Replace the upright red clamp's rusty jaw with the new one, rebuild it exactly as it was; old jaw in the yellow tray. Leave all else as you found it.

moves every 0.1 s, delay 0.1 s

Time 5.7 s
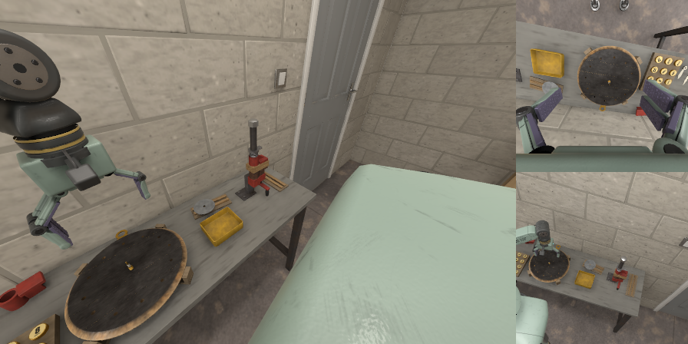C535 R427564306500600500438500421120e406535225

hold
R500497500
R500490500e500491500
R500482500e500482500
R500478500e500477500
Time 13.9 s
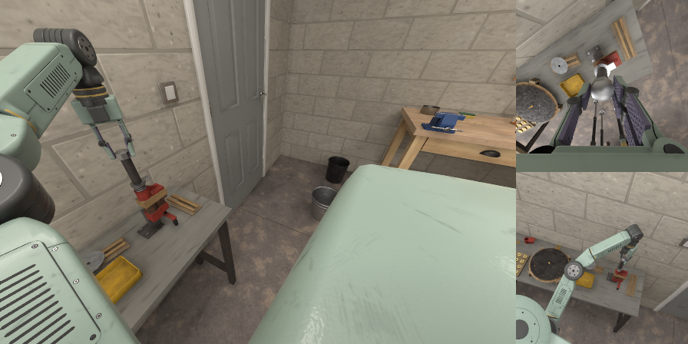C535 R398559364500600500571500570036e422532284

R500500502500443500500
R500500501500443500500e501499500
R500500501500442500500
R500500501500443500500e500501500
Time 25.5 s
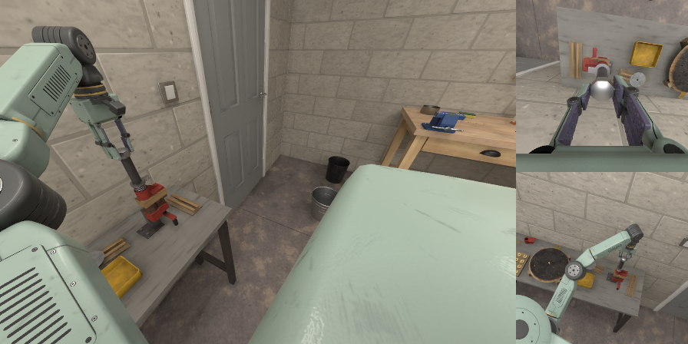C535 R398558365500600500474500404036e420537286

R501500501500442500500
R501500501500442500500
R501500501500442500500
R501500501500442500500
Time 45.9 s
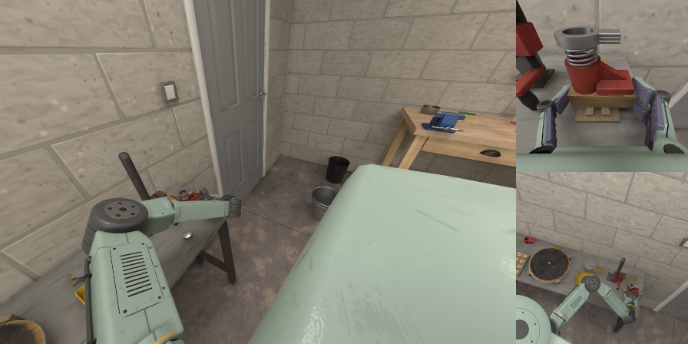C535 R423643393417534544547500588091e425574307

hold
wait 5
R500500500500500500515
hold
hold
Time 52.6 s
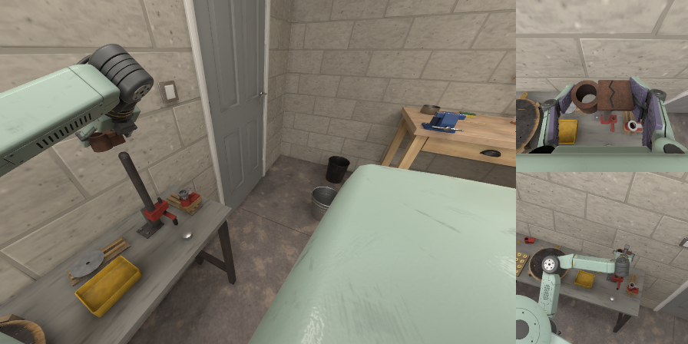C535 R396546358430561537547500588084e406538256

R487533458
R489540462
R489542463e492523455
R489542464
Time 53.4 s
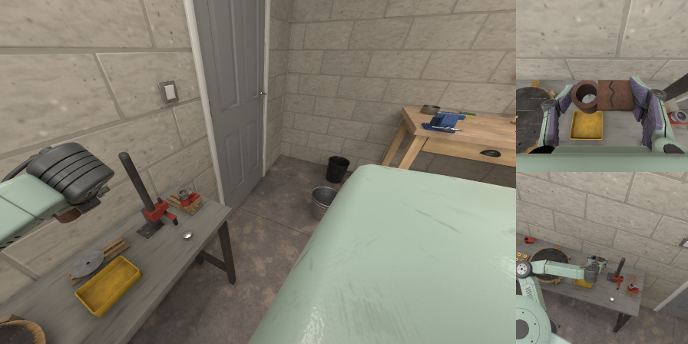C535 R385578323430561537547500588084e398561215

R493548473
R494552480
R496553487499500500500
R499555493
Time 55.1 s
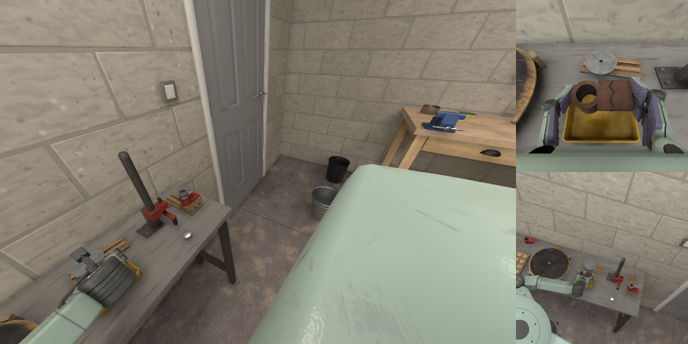C535 R381632312431562537547500588084e401589202

R501523499
R501522499
R501517499
R500511499
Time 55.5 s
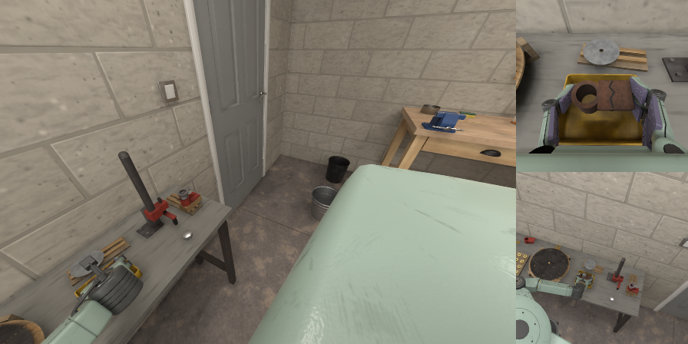C535 R381641312431562537548500588084e402595202

R500507499
R500503500
hold
R501502500500500500500
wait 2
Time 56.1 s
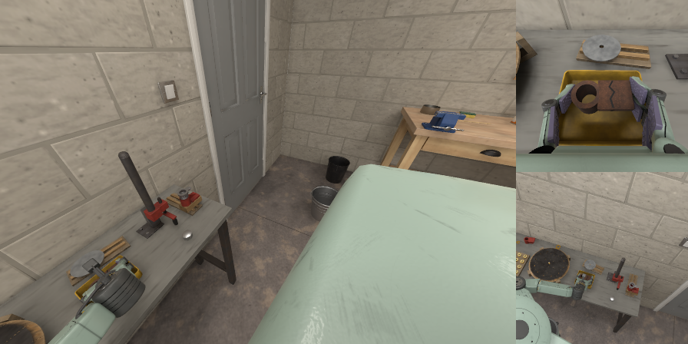C535 R381642312430561537548500588084e402596202

R500499500500500500500
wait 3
R500500500500500500510
R500500500500500500507
hold
hold
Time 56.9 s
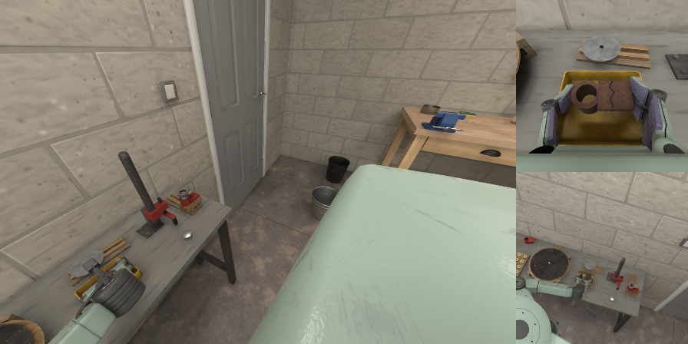C535 R381642312430561537548500588091e402596202

hold
R500494500
R500485500
R497469496
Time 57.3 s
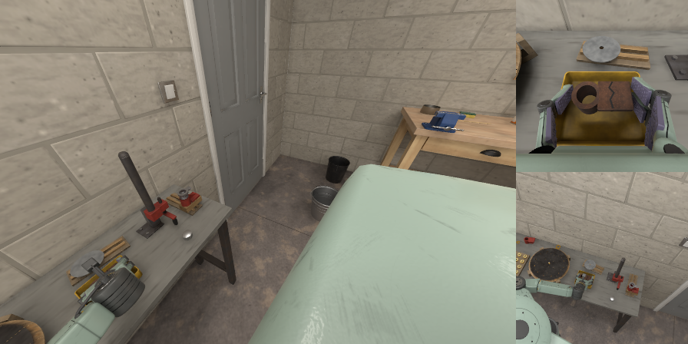C535 R381640312430561537548500588091e402594202

R493455491500499500500
R487448484500498500500e505468483
R482450480500498500515e510468478
R479452476500498500500
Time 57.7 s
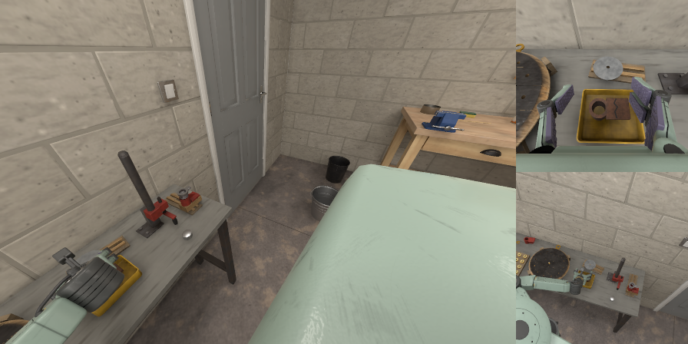C535 R377620306430561536546501589091e404583195

R477450474501497500500
R477457473500497500500
R473458471500497500500
R469463465500497500500
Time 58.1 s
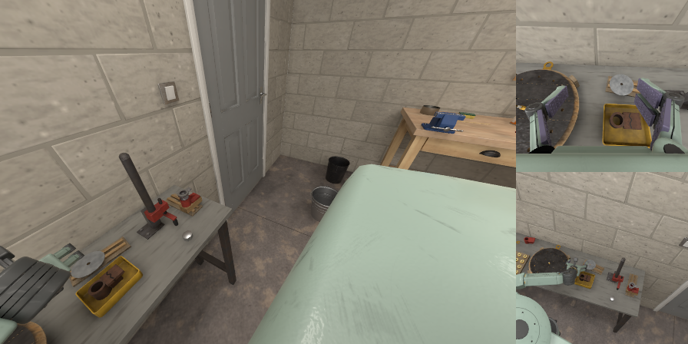C535 R366602295428561533542500591106e411575185

R467470462500497500500
R464479458500497500500e524494475
R464487458500497500500
R462493456
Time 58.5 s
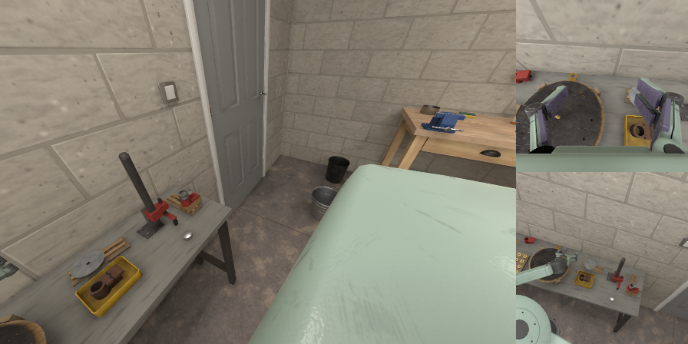C535 R352592279428562530539500592106e420572175

R461497456500498501500
R461500455500497501500
R462500456500497500500
R462499455500497500500
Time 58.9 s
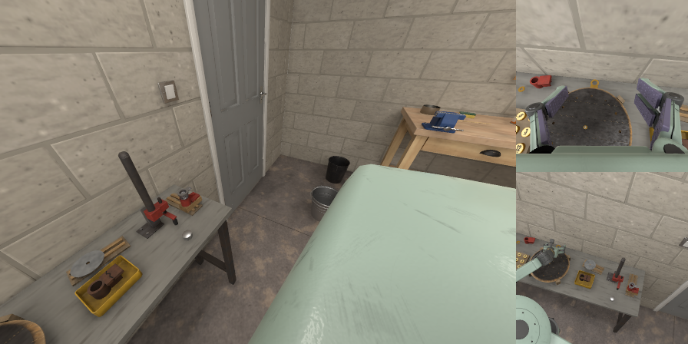C535 R335591260427562528536500593106e426576169

R462499456500497500500
R462502456500497501500
R462506456500497501500
R464514457500497500500
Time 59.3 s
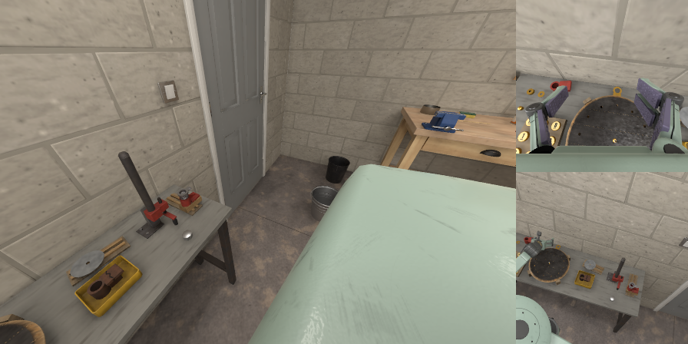C535 R319592243425561525532500595106e428579167

R464521458500497500500e499509500
R467530463500497500500e499513501
R471536467500497501500
R475543471500497501500
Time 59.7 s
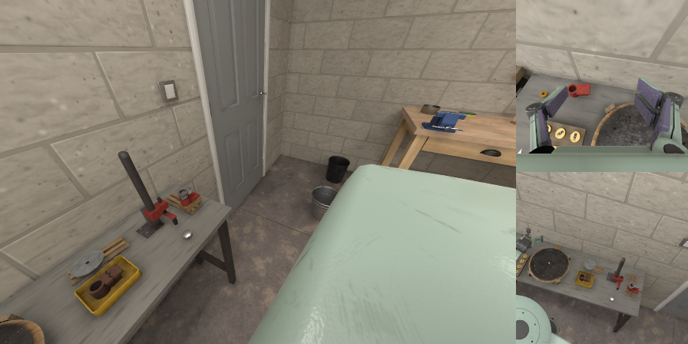C535 R305603227425562523529499596106e427584168

R477547473500497501500
R479549476500497500500
R480548477499497500500
R483540481
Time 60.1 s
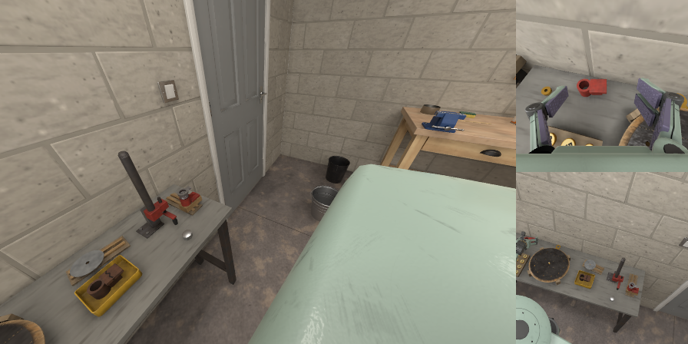C535 R296622216424562520525500597106e426594170

R489527488500499500500
R494514493500499500500
R498506498
hold
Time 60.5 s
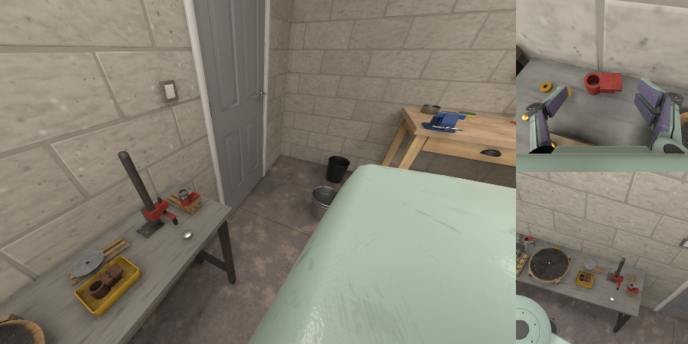C535 R293630212424562518524500597106e425597172

hold
hold
R495504502500501500492
R490510503
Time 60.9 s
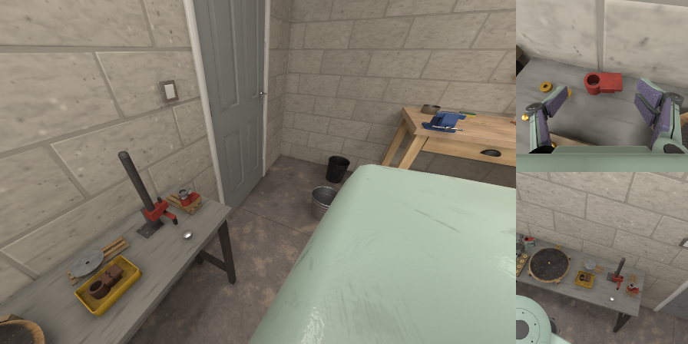C535 R292630212424562519524500597106e424598172

R483518506500502500500
R478524506500502500500
R479523506
R482520505
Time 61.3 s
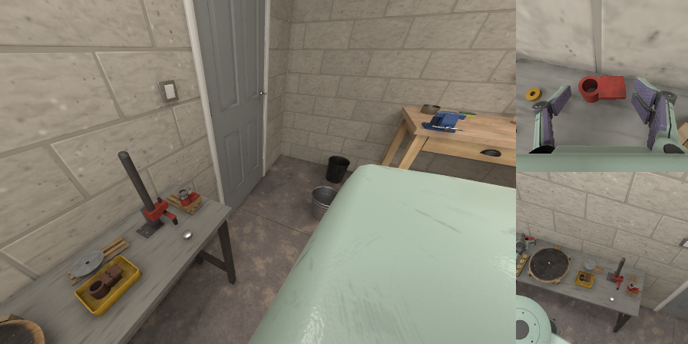C535 R284639215424562521526500596098e418601180

R486513504500500501500
R490510503
hold
R499502500
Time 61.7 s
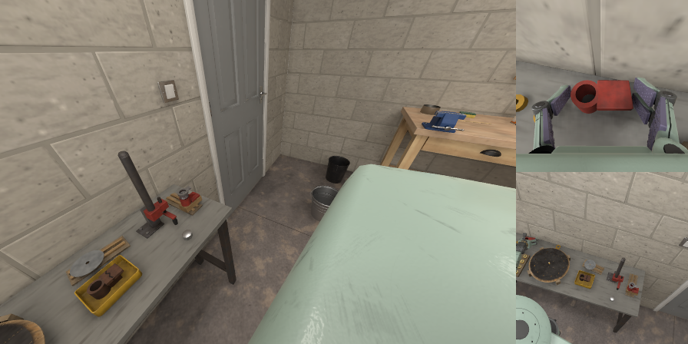C535 R280643216424561521527500596098e415602184

hold
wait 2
R500500499500500500494
R500500498500501499474
hold
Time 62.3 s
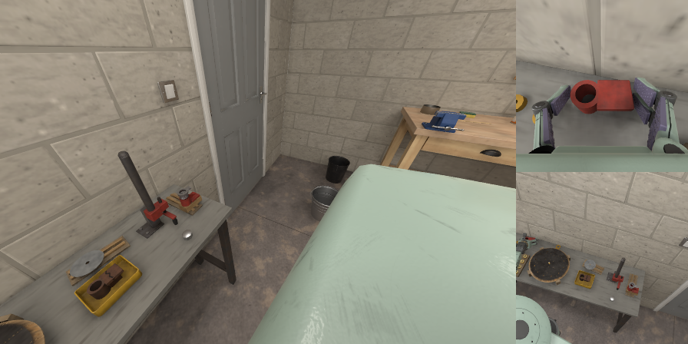C535 R280643216424562521527500596095e415602184

R499500500500500500500
hold
hold
hold
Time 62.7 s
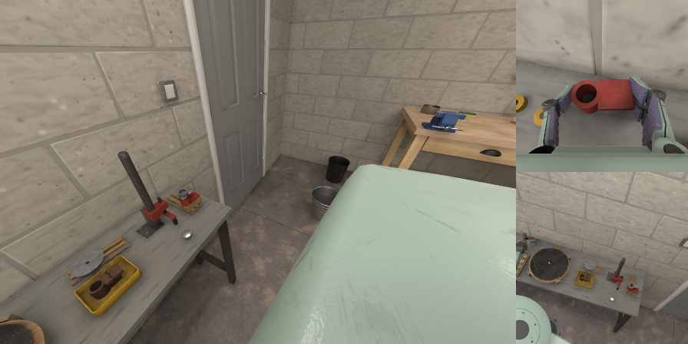C535 R280643216424562521527500596084e414602184

hold
hold
R500499500
R500493500
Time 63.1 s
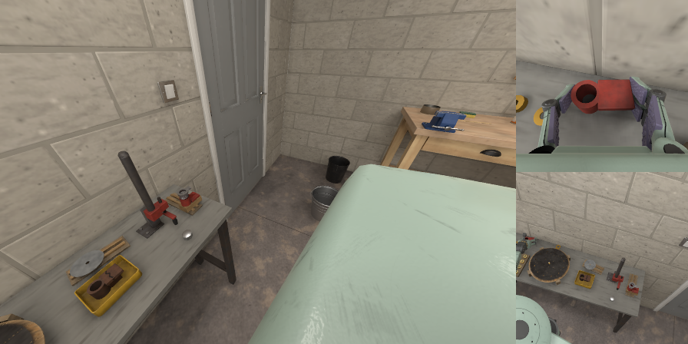C535 R280643216424562521527500596084e414602184

R500484500
R500466500
R502453501
R507452508
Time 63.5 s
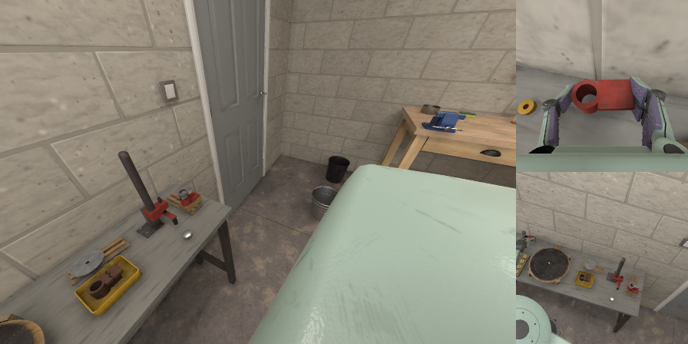C535 R280632216424562521527500596084e415597183

R513459517500501500500
R521467529
R527473537500502500500
R531477541
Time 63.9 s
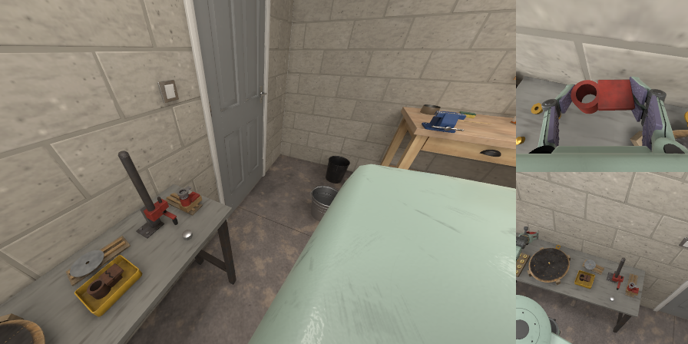C535 R287619224424562522528500596084e416591179

R532478542500502500500
R532477543501502500500
R532477543501502500500
R532477544500502500500
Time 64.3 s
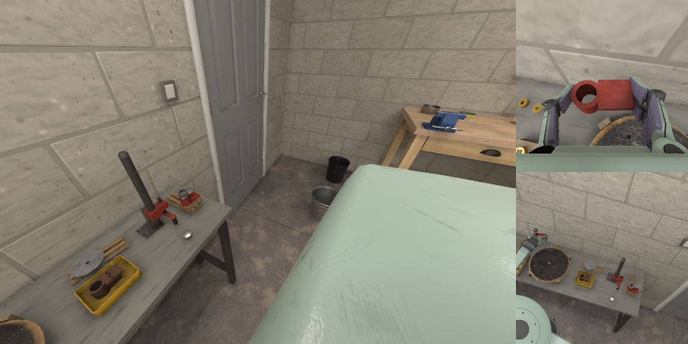C535 R301609243425562524530500595084e419586176

R532477543500502500500
R532477542500502500500e495484504
R532477542500502500500e494483506
R532476544500502500500e491482510
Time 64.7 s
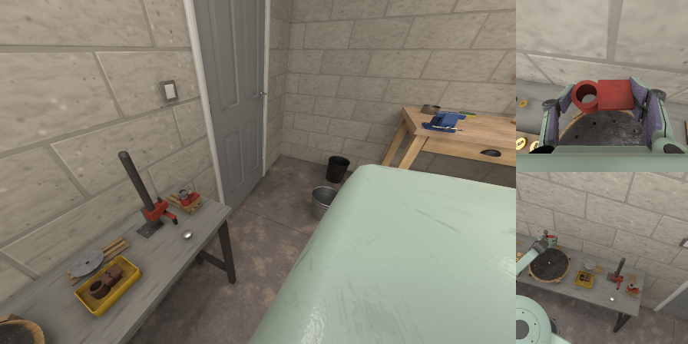C535 R315600261425561525532501595084e417580177

R531477543501502500500e489484513
R532478543501502499500e488484515
R532477542500502500500e488482516
R532478542500502500500e488482517
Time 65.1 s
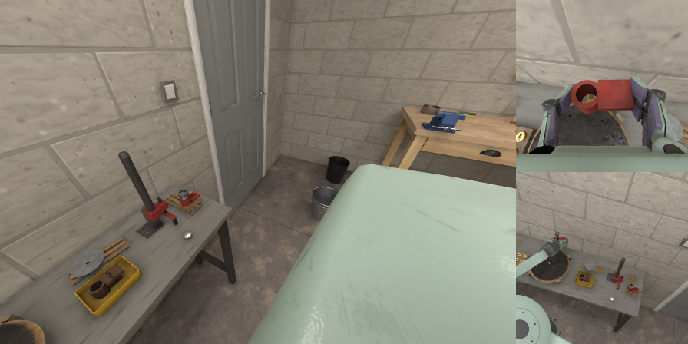C535 R329591278426562527535500594084e413573183

R531477542500502500500e487481520
R531476542500502500500e486480524
R532476543500502500500e486479527
R532477543500502500500e487478528
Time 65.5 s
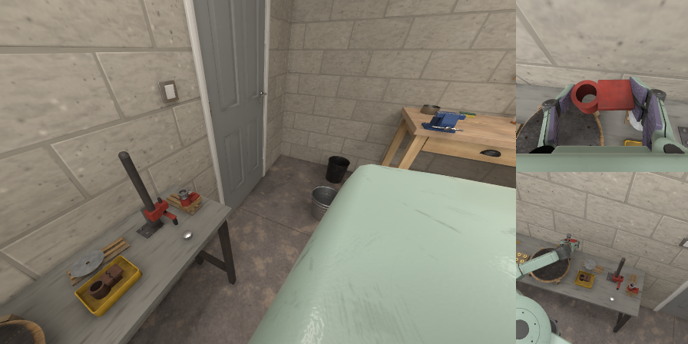C535 R342581296427562529537500593084e407565192

R532478542500502500500
R532476542
R532477541501502500500
R532477542
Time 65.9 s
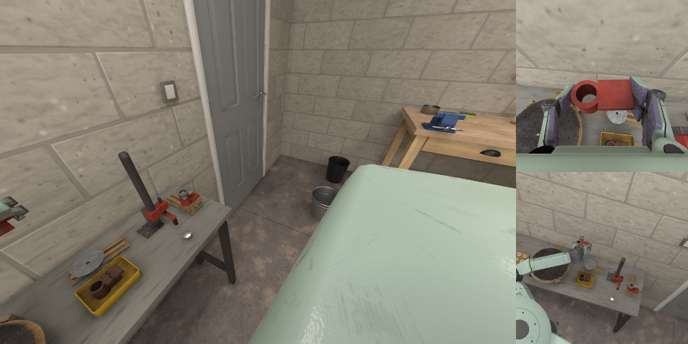C535 R355573313428562531539500592084e403556206

R532477542500502500500
R532477542500502500500
R531477542500502500500e494487544
R532476542500502500500e494493549
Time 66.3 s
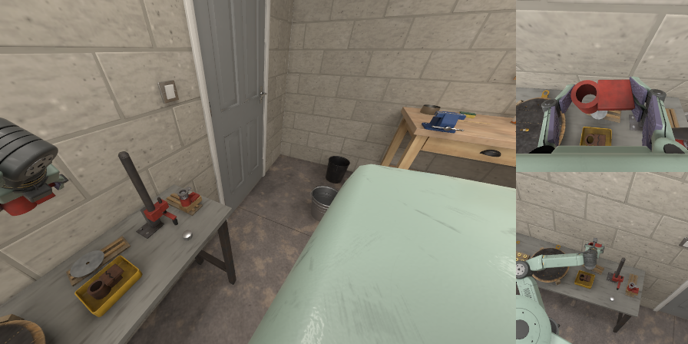C535 R367565328428562532541500591084e401549218

R532477542500502501500e498491548
R532477542501502501500
R532477542501502500500
R532479542501502500500
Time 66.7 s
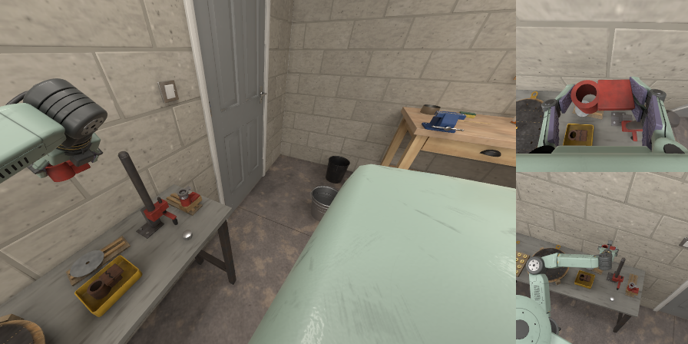C535 R382554348429562535544500590084e402542243

R533483542500502500500e508496551
R533490542500502501500e508503551
R531497540
R522501530500501501500
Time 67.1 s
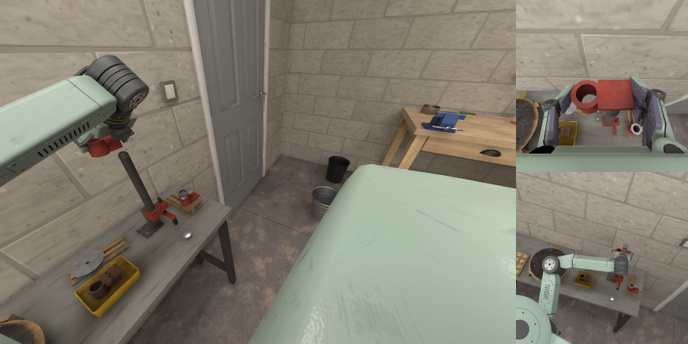C535 R394550363430562536546500589084e405541259

R515501519501501500500
R507501508
hold
hold
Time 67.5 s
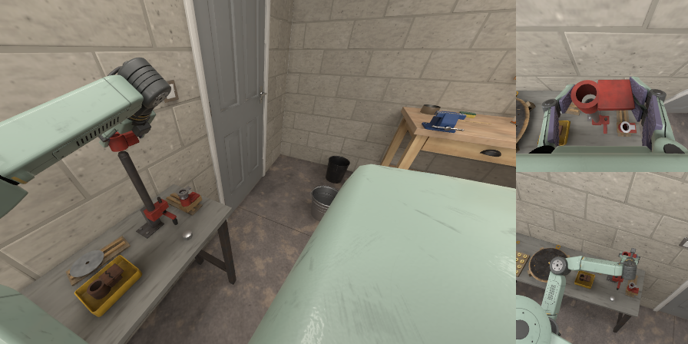C535 R399550370430561537546500589084e408540268

R500499499
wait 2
R500503499500501500500
R501508499499502500500
R500511499499502500500
R500512499
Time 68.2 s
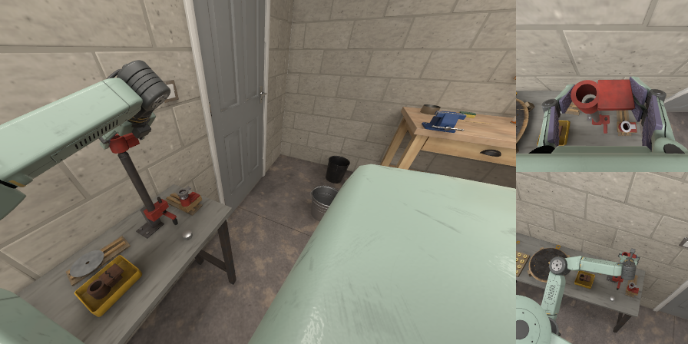C535 R399553370431562538548500588084e407541267

R500514499
R501516500
R501519500
R501522500
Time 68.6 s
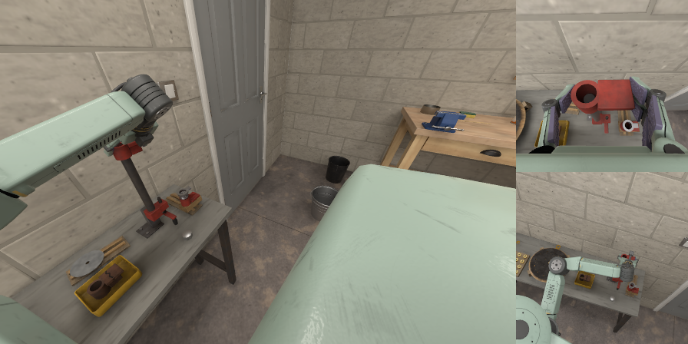C535 R399559370431562538548500588084e405544267

R500529500
R500536500
R500544500
R501547499
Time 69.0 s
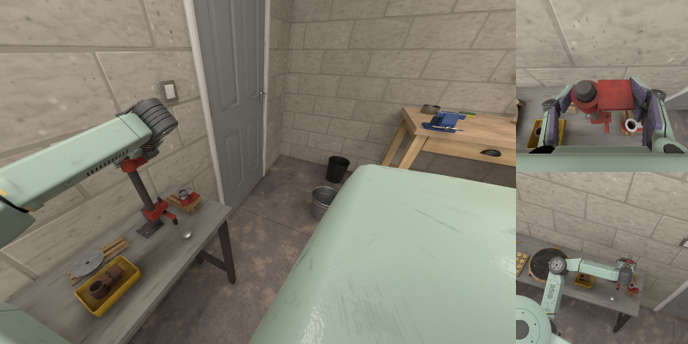C535 R399570370431562538548500588084e403549266

R501549499
R500549499
R500549500
R501546500
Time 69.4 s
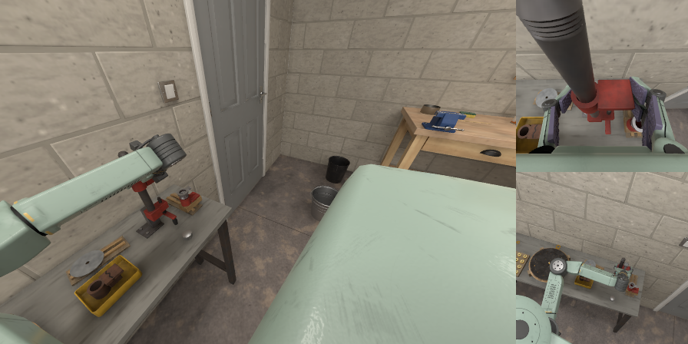C535 R399594369431562538548500588084e400560266

R501540500
R501532499
R500525500
R500519500
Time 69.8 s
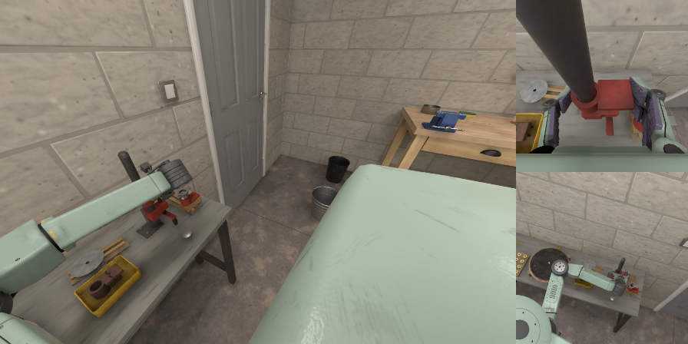C535 R399610370431562538548500588084e399568267

R500514499
R501508499
R501503499
R501502500
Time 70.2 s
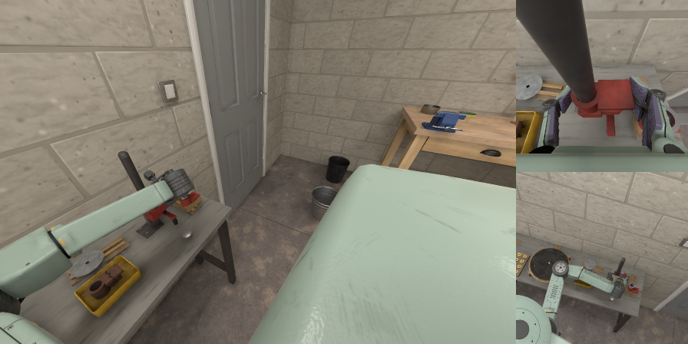C535 R399615370431561538548500588084e398570267

hold
hold
R500499500500500500500
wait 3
R500500500500500500512
hold
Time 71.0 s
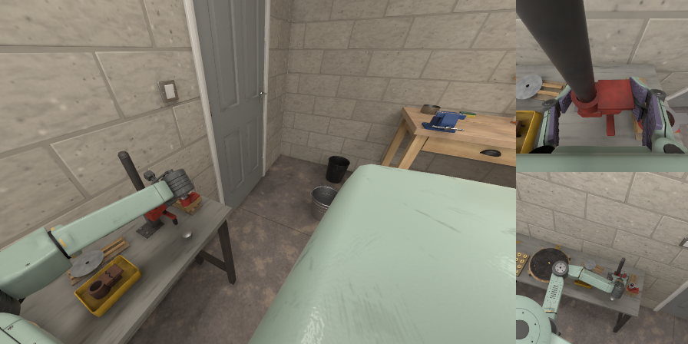C535 R399615370431562538548500588084e398570267

hold
hold
R502500499
R508497496
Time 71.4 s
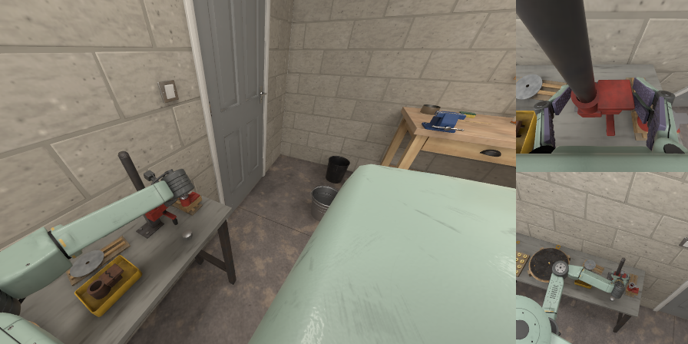C535 R399615370431562538548500588096e398570267

R515493493
R524489490500500501500
R530490494501500502500
R533500506502500505500e511489525
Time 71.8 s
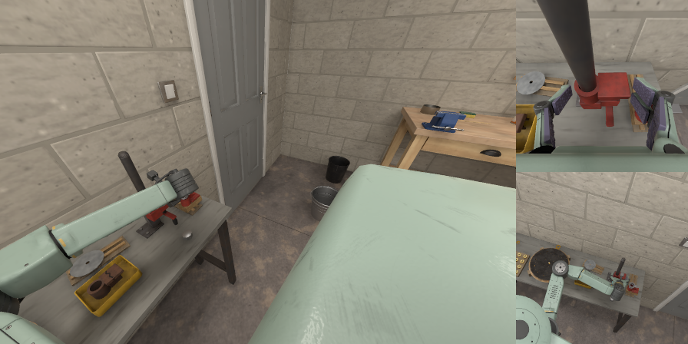C535 R407612366431561538548500587096e399568269

R533513518503499507518e518487539
R535522525504499508500e526485549
R534527526505500509500e530488550
R532531525505500509500e534496551
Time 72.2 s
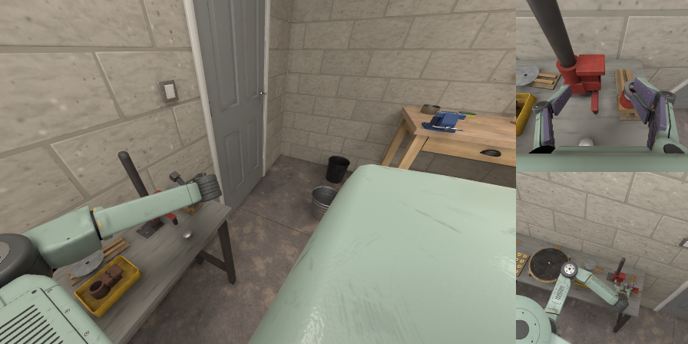C535 R421617373425552541548500588103e409563287

R530534523505500509500e538500550
R528535521505500508500e540503546
R525532519504500508500e539504540
R518523514503500505500e529508528
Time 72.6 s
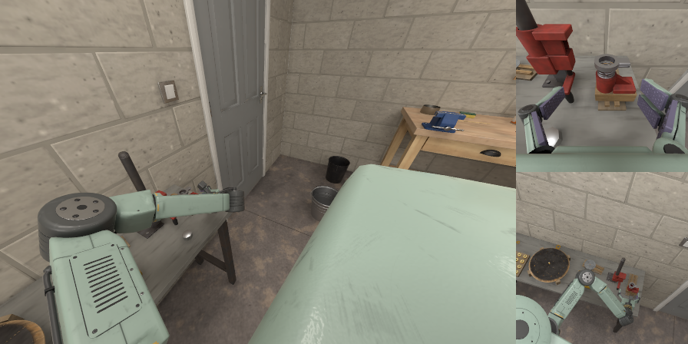C535 R433631383419538544547500588114e425564306

R510512508502500503500e514509514
R504506503
hold
hold
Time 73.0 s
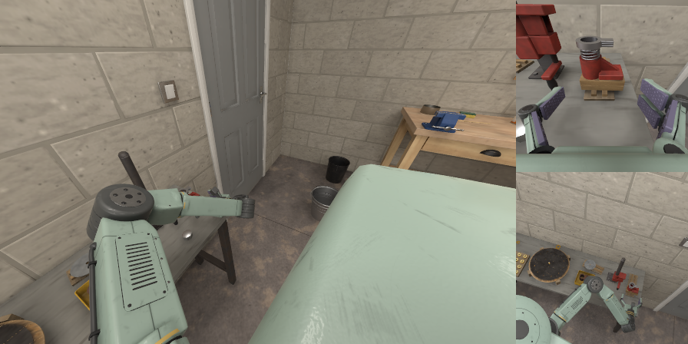C535 R437637386417534544547500588114e429567310

hold
hold
R495502502
R489505505
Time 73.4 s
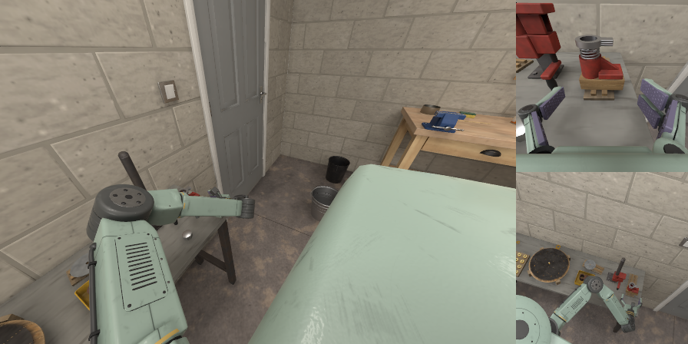C535 R437636386417534544547500588114e429567310

R481509509
R477511512
R477510511
R481508509
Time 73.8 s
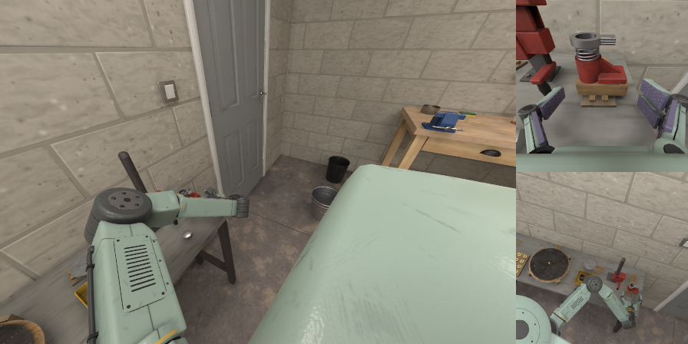C535 R429640390417534544547500588114e427569309

R487505507
R490504505
R495502503
hold
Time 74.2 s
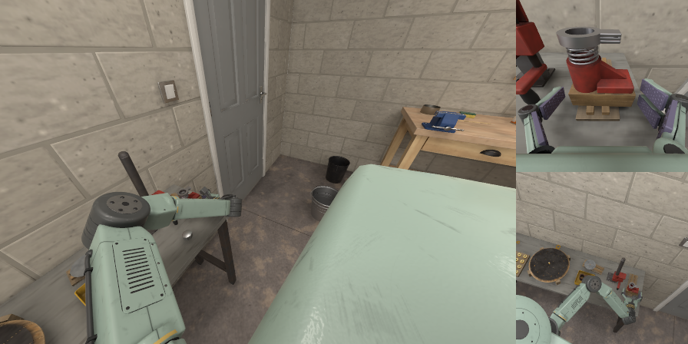C535 R423642393417534544547500588114e426571308

hold
R500500500
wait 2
R500500500500500500466
hold
